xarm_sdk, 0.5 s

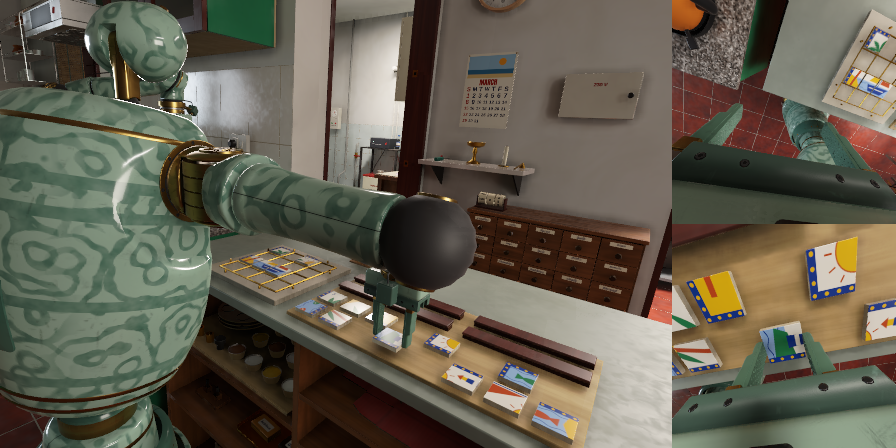R 322 -431 38, 0 0 -100, -11 -99 0, 51. L 400 304 294, 0 0 -100, 0 -100 0, 110. Base. Camera -278 -662 413, 82 50 -26, 53 -84 6
right.set_servo_cartesian([322.2, -431.1, 38.3, 180.0, -0.2, -6.5])
right.set_gripper_position(395)
left.set_servo_cartesian([400.1, 303.6, 294.3, 180.0, 0.0, 0.1])
left.set_gripper_position(850)
base.move(0.0, 0.0, 0.0)

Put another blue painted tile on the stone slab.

right.set_servo_cartesian([358.3, -334.0, 65.5, 179.8, -0.2, 19.4])
right.set_gripper_position(349)
left.set_servo_cartesian([400.1, 304.0, 294.3, 180.0, 0.0, 0.1])
